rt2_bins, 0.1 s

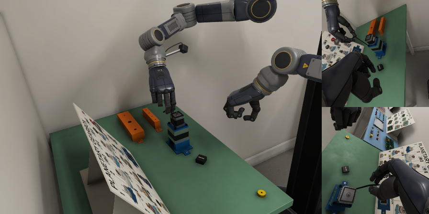R 524 -148 195, -1 -1 -100, 25 97 -1, 10, tips 15 34 125, 23 59 126, 6 60 125, -10 40 66, -22 39 60. L 359 16 171, 0 0 -100, -57 82 0, 7, tips 17 -32 106, 18 -63 108, 7 -43 74, -10 -40 66, -21 -39 59. Base. Camera 845 538 607, -35 -81 -47, -90 44 -9

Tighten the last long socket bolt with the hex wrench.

0 128 125 128 128 128 98 230 128 128 128 128 128 128 128 128 128 128 128 128 128 128 128 128 128 128 128 128 128 237 128 128 128 128 128 128 128 128 128 128 128 128 128 128 128 128 128 128
